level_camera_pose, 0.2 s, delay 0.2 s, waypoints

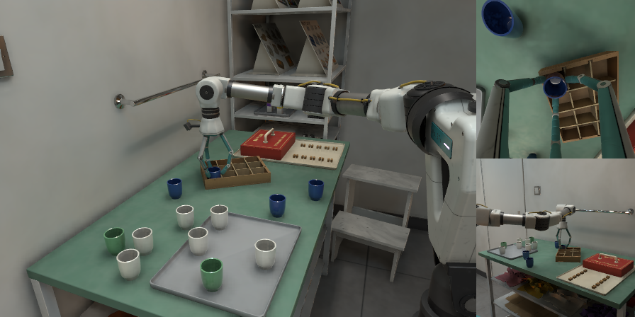R -99 495 1115, 0 100 0, 55 0 83, 45, tips 0 -30 198, 25 15 199, -24 14 199. Base. Camera 548, -1 37 93, 100 3 0
R475624529500600500555500583045t500500500i500500500m500500500 B500500500

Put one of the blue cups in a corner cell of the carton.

R475624529500600500555500583057t500493500i505503500m495503500
